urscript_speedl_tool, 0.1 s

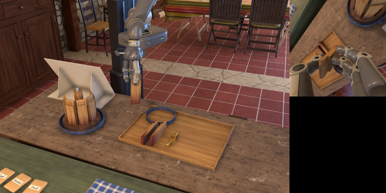R -80 675 1403, -7 96 -27, -32 23 92, 13, tips 0 -47 175, 30 4 174, 0 -10 165, -30 4 174. Base. Camera 957, -1 49 87, 100 2 0

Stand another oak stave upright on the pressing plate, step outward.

speedl(in_tool([0.170, 0.193, -0.064, -0.08, 0.00, 0.45]), a=5)
rq_move(255)
set_thumb([0.000, 0.000, 0.000])
set_index([0.000, 0.000, 0.000])
set_middle([0.000, 0.000, 0.000])
set_ring([0.000, 0.000, 0.000])
set_base([0.000, 0.000, 0.00])
